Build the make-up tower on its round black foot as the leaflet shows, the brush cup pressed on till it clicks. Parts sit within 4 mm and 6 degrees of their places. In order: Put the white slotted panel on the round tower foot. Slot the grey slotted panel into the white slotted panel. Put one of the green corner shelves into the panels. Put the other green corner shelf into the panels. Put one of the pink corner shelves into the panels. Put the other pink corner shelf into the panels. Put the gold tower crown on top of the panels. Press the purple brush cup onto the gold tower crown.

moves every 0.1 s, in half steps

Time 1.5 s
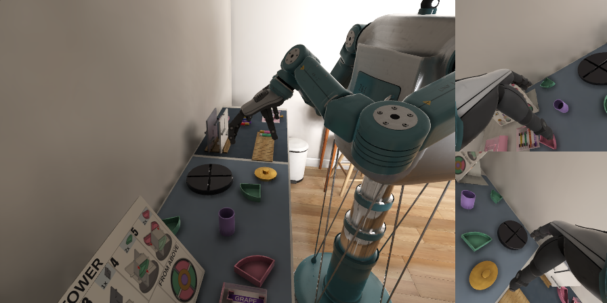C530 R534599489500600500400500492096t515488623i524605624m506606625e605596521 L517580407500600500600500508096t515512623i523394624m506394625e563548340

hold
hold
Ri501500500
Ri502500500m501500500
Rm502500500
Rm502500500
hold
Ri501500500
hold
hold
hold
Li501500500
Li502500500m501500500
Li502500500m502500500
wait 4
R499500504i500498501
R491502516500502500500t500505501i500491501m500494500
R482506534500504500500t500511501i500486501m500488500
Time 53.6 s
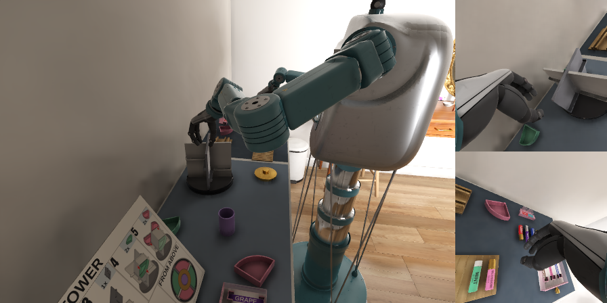C530 R550631603504600495431507572015t515532625i524562626m506562626e633583561 L476605445500600500589500455029t515476625i524432626m506432625e517551362

L453552413500502500500t500496500
L453552413t500497499i500503499m500503499
L453554413500502500500t501488497i499507498m500506498
L454556415t500499500i500500499m501500500
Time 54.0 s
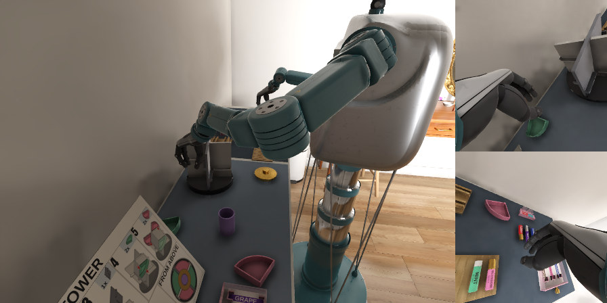C530 R550631603504600495431507572015t515532625i524562626m506562626e633583561 L467615428500600500589500454022t515472624i524435625m506434625e523549353

L455560418500502500500i500498501
L459564421
L461572426e501508503
L465578434500502500500
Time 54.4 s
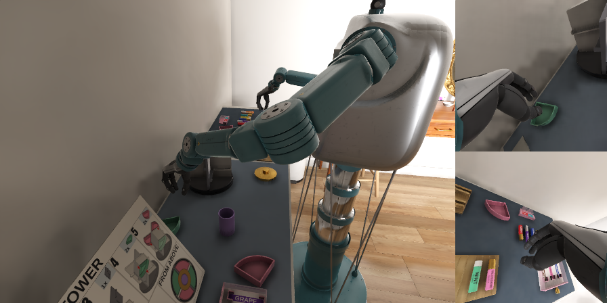C530 R550631603505600495431507572015t515532625i524562626m506562626e633583561 L457631409501600500588500453022t515472624i524434626m507434625e525550352

L469578448
L479578462
L489562477
L494542492499500502500
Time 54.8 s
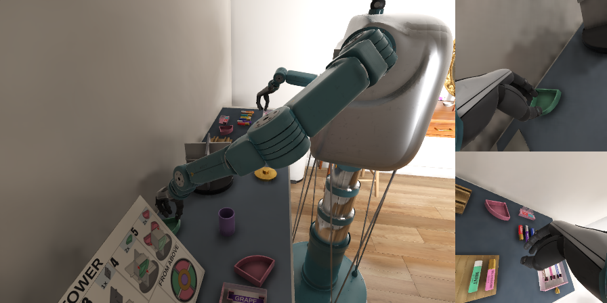C530 R550631603505600495431507572015t515532625i524562626m506562626e633583561 L453646400501600500588500452022t515472624i524434626m507434625e523556357

L499524497
hold
L500502500
hold
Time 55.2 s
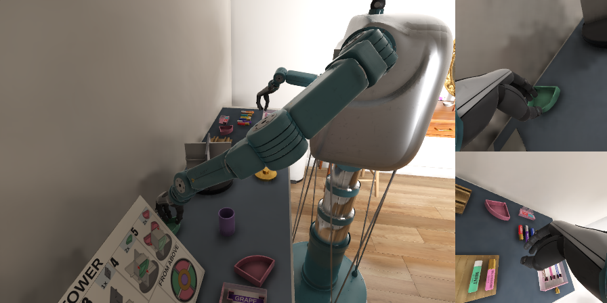C530 R550631603505600495431507572015t515532625i524562626m506562626e633583561 L452649400500600500588500452022t515472624i524434626m507434625e523558358

hold
hold
L500516500t500499500i500502500
L500534500t500495499i500504499m499502499
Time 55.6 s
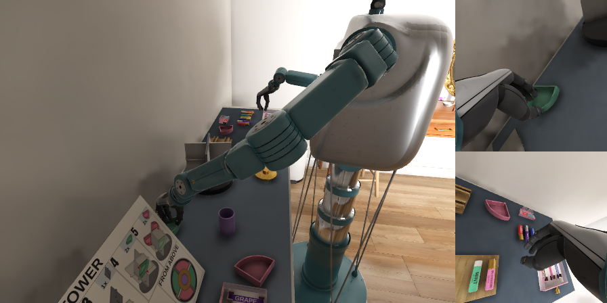C530 R550631603505600495431507572015t515532625i524562626m506562626e633583561 L453652400500600500588500452021t515471624i524436626m507434625e523558359

L500546500t500498500i500503500m500502500
L498548499t500499500i500501500m500501500
L501544498t500496499i500502499m500502499
L501534498t500501500i500501500m500499500
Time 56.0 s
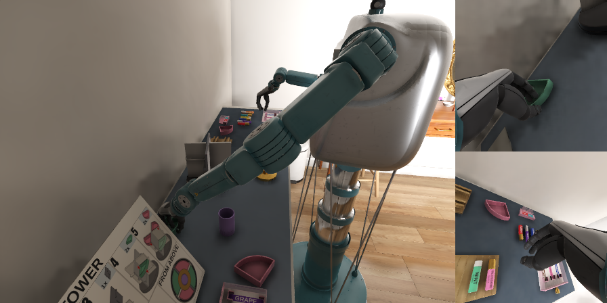C530 R550631603505600495431507572015t515532625i524562626m506562626e633583561 L453661400500600500588500452015t515468624i524439625m507436624e522564365

L498518499t500497500i500502500m500501500
Lt500495499i500503500m500503500
Lt501491498i499504499m500505499
L500500500t500500501i500501500m500503501
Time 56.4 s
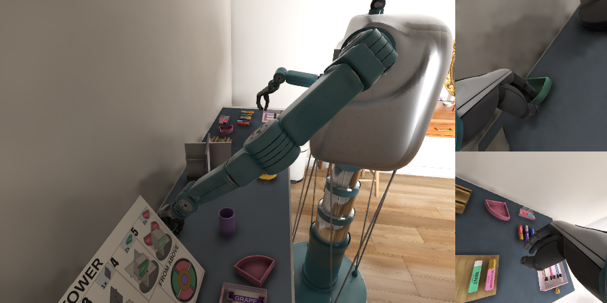C530 R550631603505600495431507572015t515532625i524562626m506562626e633583561 L452662400500600500588500452008t516463623i523441625m507439624e522566367

Lt499500501i500503500m500503501
Lm500503501
Lt500497500i500504500m500505500
Lt500497500i500504500m500505500
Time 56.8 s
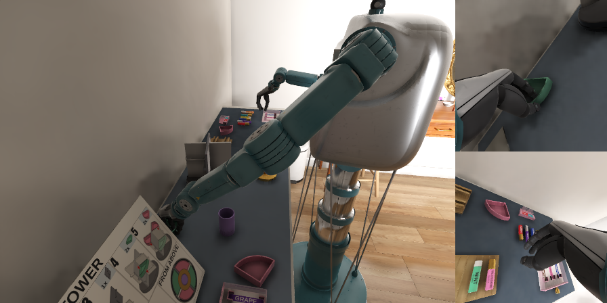C530 R550631603505600495431507572015t515532625i524562626m506562626e633583561 L452662400500600500588500452004t515463624i524444625m507443625e522566367

Lt500497501i500504501m500505500
Lt500501500i500499500
Lt500497499i500501499m500501499
Lt501492497i499503498m499502498
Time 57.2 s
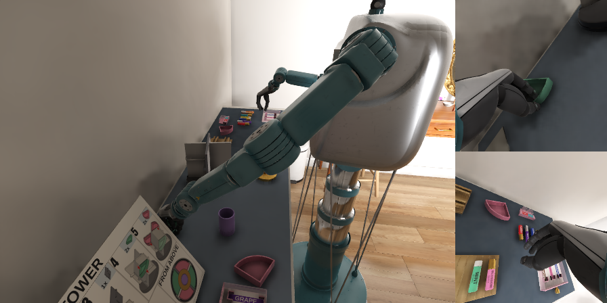C530 R550631603505600495431507572015t515532625i524562626m506562626e633583561 L452662400500600500588500452001t515462624i524446625m507446625e522566367

Lt501489496i499504498m499503497
Lt501491497
Lt501491497i499505498m500505498
hold
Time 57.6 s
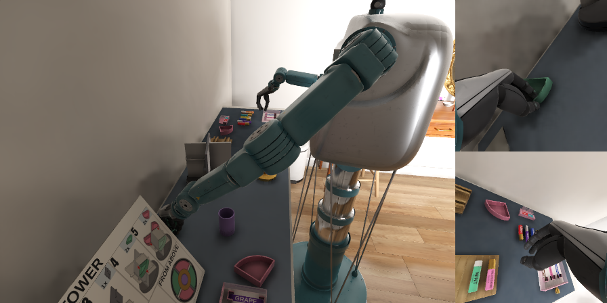C530 R550631603505600495431507572015t515532625i524562626m506562626e633583561 L452662400500600500588500452000t515461624i524446625m506446625e522566367

hold
hold
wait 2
L500480500500502500500
L500458500e490460473
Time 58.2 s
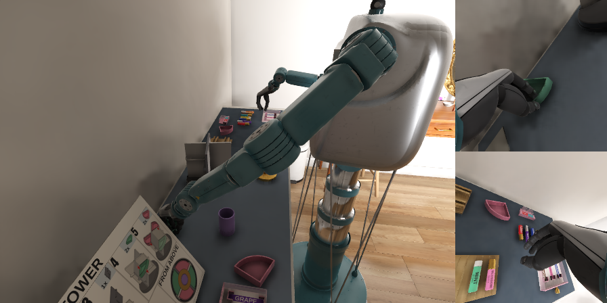C530 R550631603505600495431507572015t515532625i524562626m506562626e633583561 L453662400500600500588500452000t515461624i524446625m506446625e522565366

L505434497500502500500
L513418500502504501500
L525404500501504503500
L540402500501504503500
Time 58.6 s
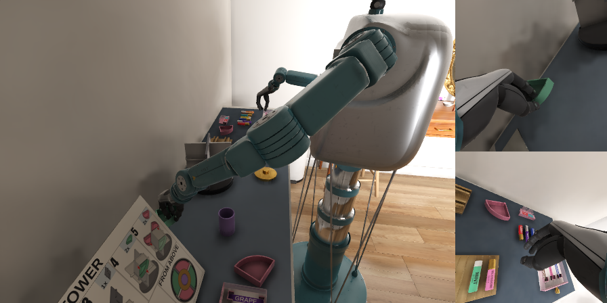C530 R550631603505600495431507572015t515532625i524562626m506562626e633583561 L454647400499600500586501450000t515461624i524446625m506446625e524554354

L561416501503506503500
L582436502504506501500
L599464501502506501500
L607486501502506501500
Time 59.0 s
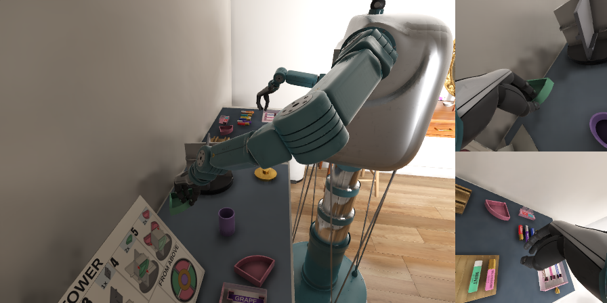C530 R550631603504600495431507572015t515532625i524562626m506562626e633583561 L471630400496600502584504446000t515461624i524446625m507446625e533543341

L608502510504506501500
L606510522504506501500
L595514544504506501500
L582516565503506503500
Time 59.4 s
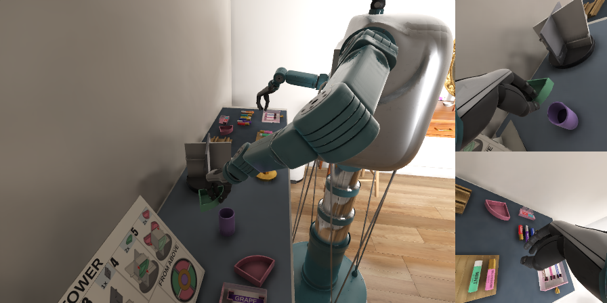C530 R550631603505600495431507572015t515532625i524562626m506562626e633583561 L493632405495600504582506443000t515461624i524446625m507446625e539541337

L561518583503506503500
L542518596504506501500e478564535
L523516604502506501500
L509512608501506503500
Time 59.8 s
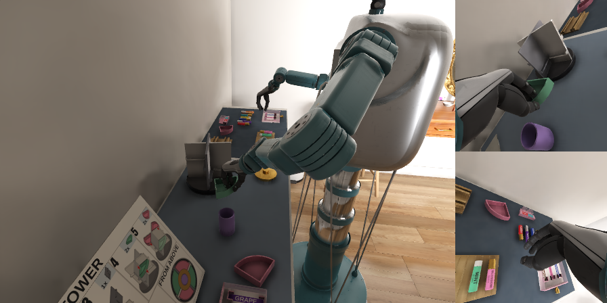C530 R550631603505600495431507572015t515532625i524562626m506562626e633583561 L502635425493600506579509440000t515461624i524446625m507446625e535554344

L499512607501506503500
L490512606501506503500
L487510599502504501500
L485508585504504501500
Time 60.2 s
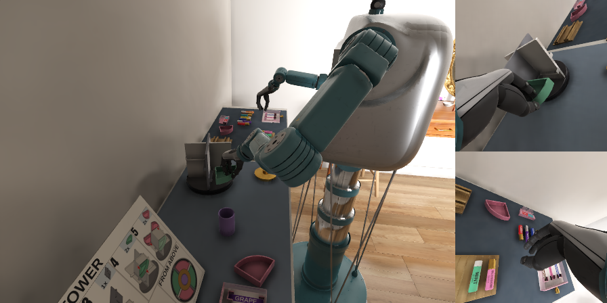C530 R550631603505600495431507572015t515532625i524562626m506562626e633583561 L501638447492599507577510437000t515461624i524446625m507446625e529568359

L486506563e481524551
L491504541
L495502522
hold
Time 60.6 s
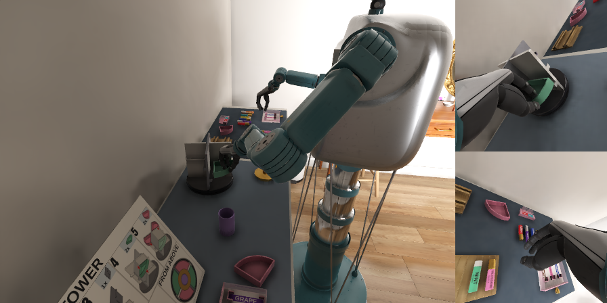C530 R550631603505600495431507572015t515532625i524562626m506562626e633583561 L498639457492599509576512436000t515461624i524446625m507446625e526572367

hold
L500498500
hold
L500500500499500502500
hold
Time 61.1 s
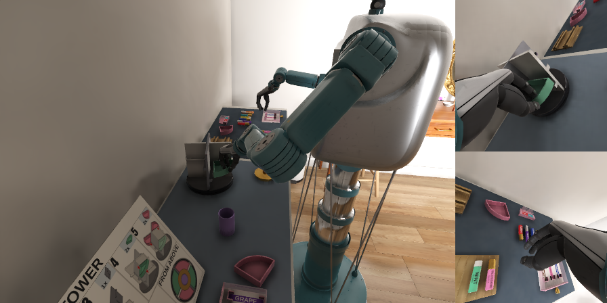C530 R550631603505600495431507572015t515532625i524562626m506562626e633583561 L498639457491599508576512436000t515461624i524446625m507446625e526572367

hold
L491510508503506503500
L482520515505510504500
L479522518505510504500
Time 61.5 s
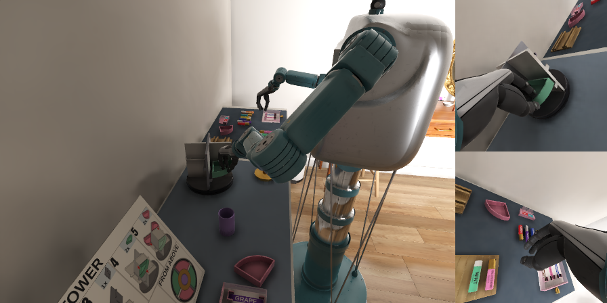C530 R550631603505600495431507572015t515532625i524562626m506562626e633583561 L497641459490599510573514433000t515461624i524446625m507446625e526573368

L480518517503508503500
L487516513
L494514506
L497510501
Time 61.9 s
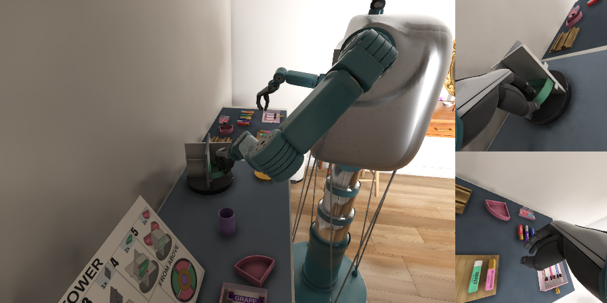C530 R550631603505600495431507572015t515532625i524562626m506562626e633583561 L494645461489599512571516431000t515461624i524446625m506446625e526574371

L500506500
L500502500
hold
hold
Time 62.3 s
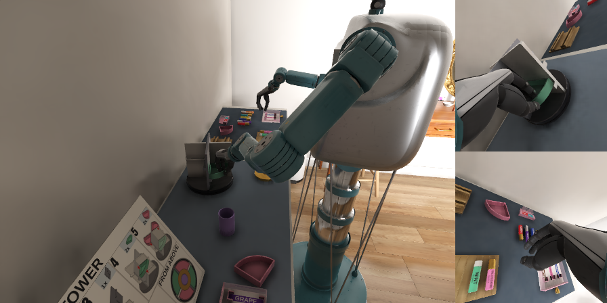C530 R550631603505600495431507572015t515532625i524562626m506562626e633583561 L493645461489599512571516431000t515461624i524446625m506446625e526575371

Lt500495499i500502500m500502499
Lt499500500i500501500m500501500
Lt500501500i500499500m500499500
Lt500502500i500498500m500498500
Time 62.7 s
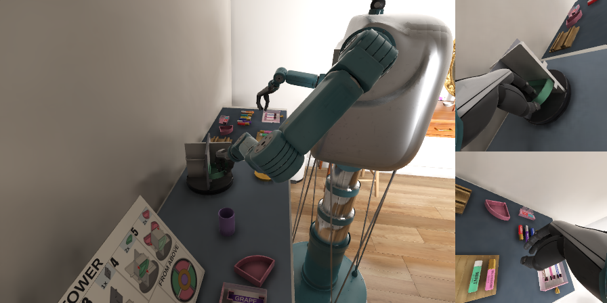C530 R550631603505600495431507572015t515532625i524562626m506562626e633583561 L493645461489599512571516431002t515462624i524445625m507445626e526575371

Lt500502500i500497500m500497500
Lt500503500i500497500m500497500
Lt500504500i500495500m500495500
hold
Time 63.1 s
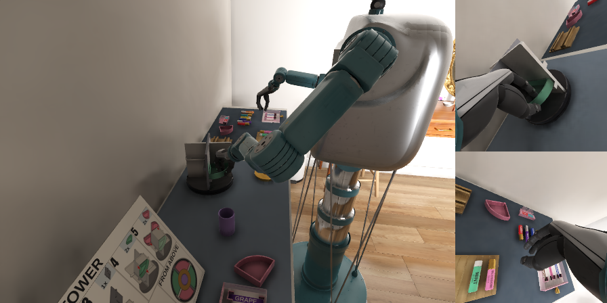C530 R550631603505600495431507572015t515532625i524562626m506562626e633583561 L493645461489599512571516431010t515466624i524441625m507440625e526575371

Lt500503500i500497500m500497500
hold
hold
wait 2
L500484500
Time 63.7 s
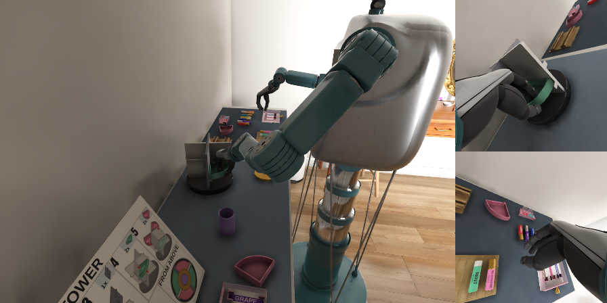C530 R550631603505600495431507572015t515532625i524562626m506562626e633583561 L494645461489599512571516431014t515468624i524439625m507438625e526575371

L501466498
L502454488
L504450470
L507450446
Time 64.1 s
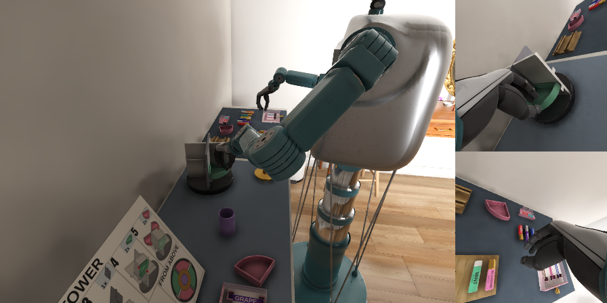C530 R550631603505600495431507572015t515532625i524562626m506562626e633583561 L494637458489599512571516431014t515468624i524439625m507438625e525570366

L512454426e510444430
L515462415e518438426
L514470414
L513484422
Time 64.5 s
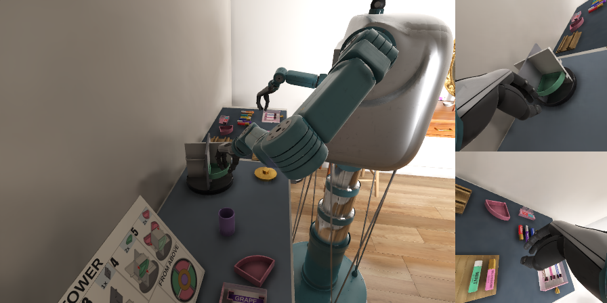C530 R550631603505600495431507572015t515532625i524562626m506562626e633583561 L497628439489599512571517431014t515468624i524439625m507438625e529558351

L510498436
L507512458
L503520478
L501516490
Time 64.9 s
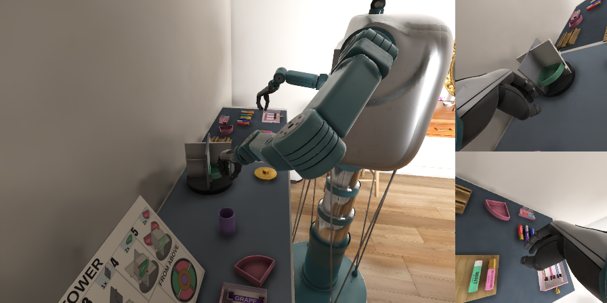C530 R550631603505600495431507572015t515532625i524562626m506562626e633583561 L499630431489599512571516431014t515468624i524439625m507438625e533553345

hold
hold
hold
B500498505
B501491518
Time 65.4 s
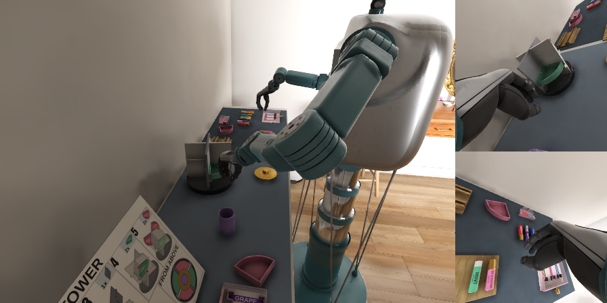C530 R549631603505600495431507572015t515532625i524562626m506562626e632583561 L499631431489599512571516431014t515468624i524439625m507438625e534553345

B503481536
B505474551
B506470559
B506470559
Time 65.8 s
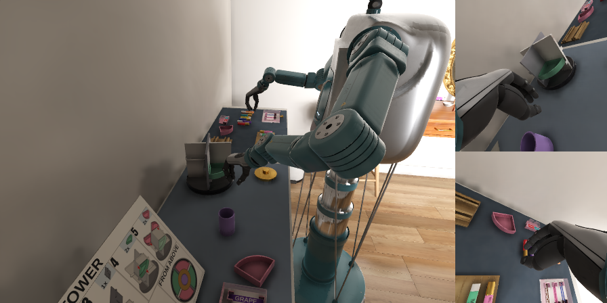C530 R534631603505600496423507563015t515532625i524562626m506562626e619583573 L504630426488599511578516440014t515468624i524439625m507438625e552553345

B505474551
B503481537
B502491518
hold
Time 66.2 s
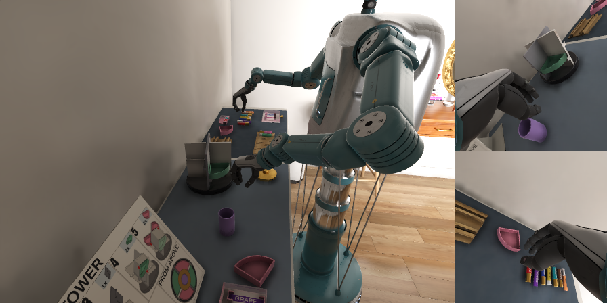C530 R516631601506600496415507552015t515532625i524562626m506562626e606583582 L511630422486599509586516452014t515468624i524439625m507438625e567553347

hold
hold
hold
hold
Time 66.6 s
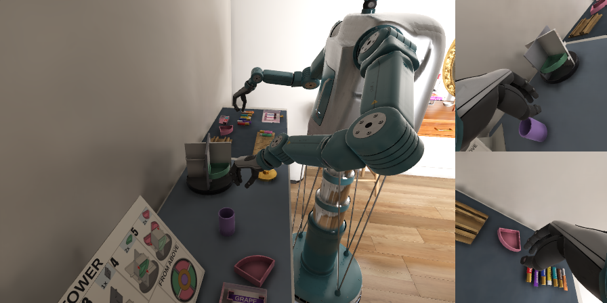C530 R516631601506600496415507552015t515532625i524562626m506562626e607583582 L511630422486599509586516452014t515468624i524439625m507438625e567553347

hold
hold
R490512499502502501500t500497500i500502500m500503500
R478528497501504503500t500496500i500504500m500504500
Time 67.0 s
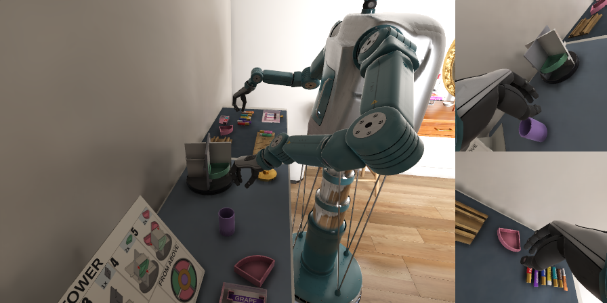C530 R515631601505600497415506552016t515531625i524563626m506562626e606583581 L511630422486599509586516452014t515468624i524439625m507438625e567553347

R463544492501508504500
R453554489503510505500
R451560488504510506500
R454556491504510506500
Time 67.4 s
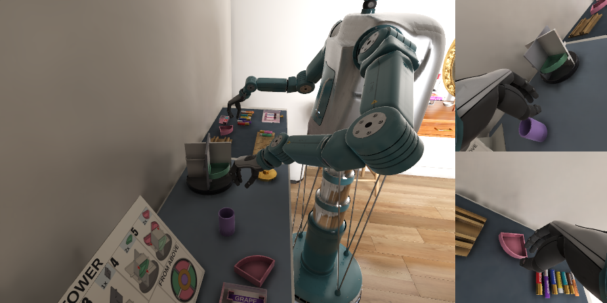C530 R506642599502600498418503558023t515528625i524566626m506566626e597587574 L511630422486599509586516452014t515468624i524439625m507438625e567553347

R465542493505508504500
R477528494503504503500
R488516498
R496506501
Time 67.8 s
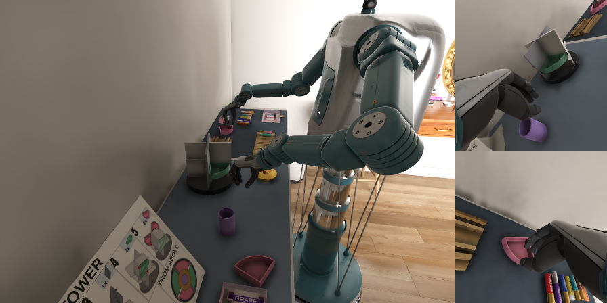C530 R501649598500600500421500561023t515528625i524566626m506566626e591587569 L511630422486599509586516452014t515468624i524439625m507438625e567553347

hold
R498500499500502500500
hold
R500500500
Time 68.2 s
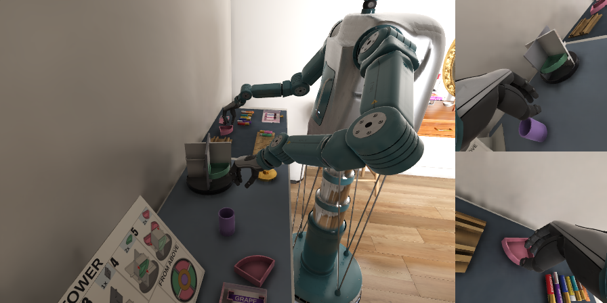C530 R500649598500600500421500561023t515528625i524566626m506566626e590587569 L511630422486599509586516452014t515468624i524439625m507438625e567553347

hold
hold
R500516500t500503500i500496500m500497500
R499534497500502500500t500506498i499497499m500498499
R499544497t500503500i500497500m500497500
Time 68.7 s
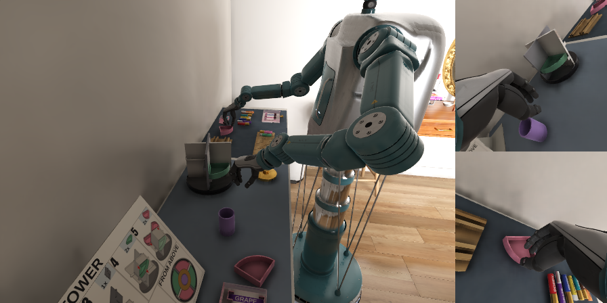C530 R500653598500600500421500562018t515531625i524563625m506564625e589588568 L511630422486599509586516452014t515468624i524439625m507438625e567553347

R498546499500502500500t500501500i500499500
R498542499m500499500
R500534500
R500520500
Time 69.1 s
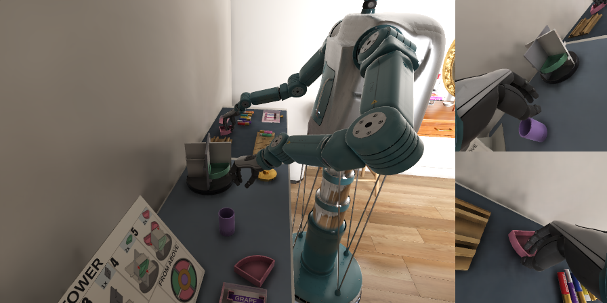C530 R500661598500600500422500562016t515532625i524563626m506562625e585587565 L511630422486599509586516452014t515468624i524439625m507438625e567553347

hold
hold
Rt500503500i500497500m500497500
Rt500505500i500495500m500495500
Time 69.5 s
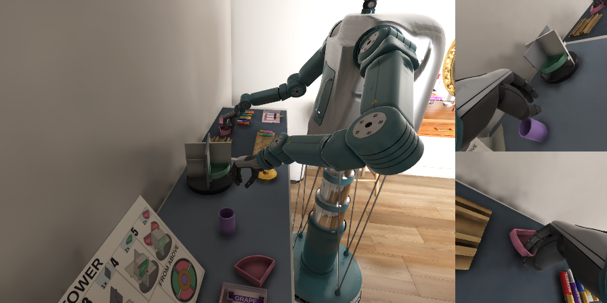C530 R500662598500600500422500562013t515533625i524561626m506561625e584587564 L511630422486599509586516452014t515468624i524439625m507438625e567553347

Rt500505500i500494500m500495500
Rt500505500i500494500m500495500
Rt500505500i500494500m500495500
Rt500505500i500494500m500495500
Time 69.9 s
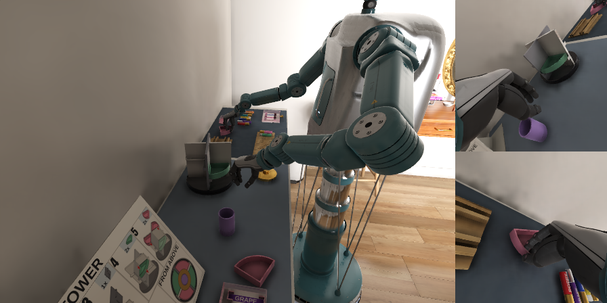C530 R500662598500600500422500562002t516538625i524555626m506555625e584587564 L511630422486599509586516452014t515468624i524439625m507438625e567553347

Rt500501499i500498499m500499499
Rt500505498i499497499m500499499
Rt501510496i498496498m500497498
Rt501512496i498495498m499496498
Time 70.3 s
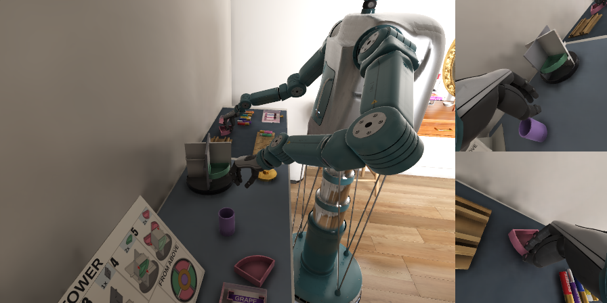C530 R500662598500600500422500562000t515539624i524553626m507555625e585587564 L511630422486599509586516452014t515468624i524439625m507438625e567553347

Rm499495498
R500496500 L500498500500502500500t500503500i500497500m500497500
R500482500500498500500 L501484498501508498500t500504500i500496500m500496500
R501462496502492501500 L501470492499518497500
